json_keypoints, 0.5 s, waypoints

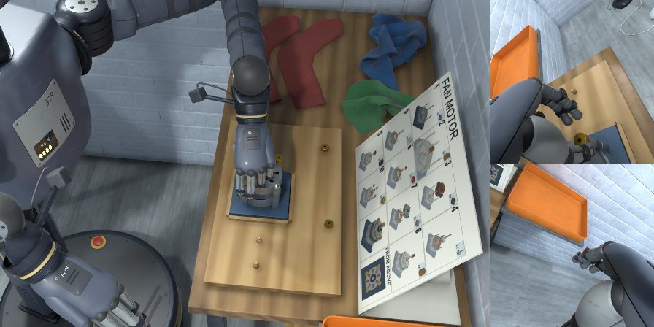R 403 -271 278, 0 0 -100, 100 0 0, 96, tips 15 -12 123, 21 106 124, 4 106 125, -13 107 122, -28 104 102. L 451 130 116, 0 0 -100, -42 91 0, 32, tips 21 -20 125, 24 -67 125, 6 -67 125, -10 -40 66, -21 -39 60. Camera 721 -523 1049, -24 58 -78, 92 38 0
{"right": {"points": [402.5, -271.3, 397.8, 344.6, -271.3, 277.8, 460.6, -271.2, 277.9], "thumb": [14.9, -12.0, 123.1], "index": [21.1, 105.6, 124.2], "middle": [3.9, 106.3, 125.3], "ring": [-12.5, 106.7, 121.6], "little": [-28.1, 104.4, 102.2]}, "left": {"points": [450.8, 130.3, 235.8, 439.9, 154.1, 115.8, 462.0, 106.7, 115.8], "thumb": [21.2, -19.9, 125.1], "index": [23.9, -67.0, 125.0], "middle": [6.5, -67.5, 125.1], "ring": [-10.2, -40.5, 66.1], "little": [-21.2, -39.2, 59.8]}}

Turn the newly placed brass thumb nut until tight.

{"right": {"points": [404.5, -271.3, 397.2, 346.4, -271.3, 277.2, 462.4, -271.4, 277.1]}, "left": {"points": [463.1, 116.3, 235.5, 453.7, 137.8, 115.4, 473.8, 94.7, 115.6], "thumb": [10.9, -25.2, 124.6], "index": [23.8, -66.5, 124.9], "middle": [6.5, -67.6, 125.1], "ring": [-10.3, -40.5, 65.3], "little": [-21.5, -39.2, 60.0]}}
